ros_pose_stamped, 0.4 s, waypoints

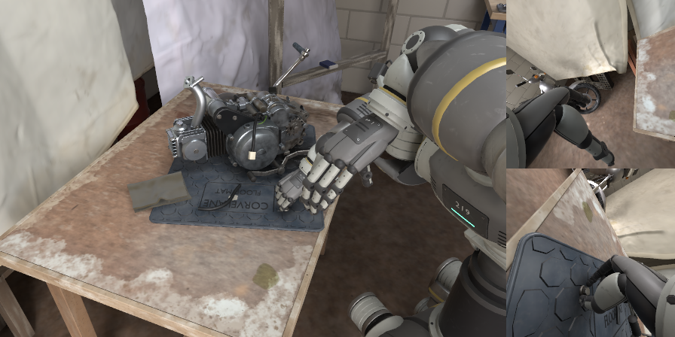R 337 -419 18, 13 -33 -93, 93 36 0, 9, tips 12 24 104, 13 55 105, 5 37 63, -8 34 55, -18 33 50. L 470 -51 392, 0 0 -100, -100 0 0, 81, tips 13 10 103, 18 -89 104, 3 -90 105, -11 -90 102, -24 -88 86. Camera 749 296 739, -32 -74 -59, -92 40 0
right_pose: {position: {x: 0.3370, y: -0.4190, z: 0.0178}, orientation: {x: 0.558, y: 0.810, z: -0.103, w: 0.148}}
right_gripper: {position: 0.0092}
right_thumb: {thumb_x: 0.0124, thumb_y: 0.0239, thumb_z: 0.1042}
right_index: {index_x: 0.0127, index_y: 0.0545, index_z: 0.1052}
right_middle: {middle_x: 0.0052, middle_y: 0.0368, middle_z: 0.0625}
right_ring: {ring_x: -0.0084, ring_y: 0.0338, ring_z: 0.0554}
right_little: {little_x: -0.0181, little_y: 0.0330, little_z: 0.0499}
left_pose: {position: {x: 0.4696, y: -0.0506, z: 0.3916}, orientation: {x: 0.708, y: -0.707, z: 0.000, w: 0.000}}
left_gripper: {position: 0.0806}
left_thumb: {thumb_x: 0.0126, thumb_y: 0.0104, thumb_z: 0.1033}
left_index: {index_x: 0.0177, index_y: -0.0891, index_z: 0.1042}
left_middle: {middle_x: 0.0033, middle_y: -0.0896, middle_z: 0.1052}
left_ring: {ring_x: -0.0105, ring_y: -0.0901, ring_z: 0.1021}
left_little: {little_x: -0.0236, little_y: -0.0879, little_z: 0.0857}

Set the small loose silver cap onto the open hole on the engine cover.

right_pose: {position: {x: 0.3370, y: -0.4191, z: 0.0176}, orientation: {x: 0.560, y: 0.810, z: -0.101, w: 0.142}}
right_gripper: {position: 0.0006}
right_thumb: {thumb_x: 0.0124, thumb_y: 0.0279, thumb_z: 0.1043}
right_index: {index_x: 0.0132, index_y: 0.0485, index_z: 0.1054}
right_middle: {middle_x: 0.0052, middle_y: 0.0367, middle_z: 0.0628}
right_ring: {ring_x: -0.0086, ring_y: 0.0339, ring_z: 0.0551}
right_little: {little_x: -0.0180, little_y: 0.0333, little_z: 0.0498}
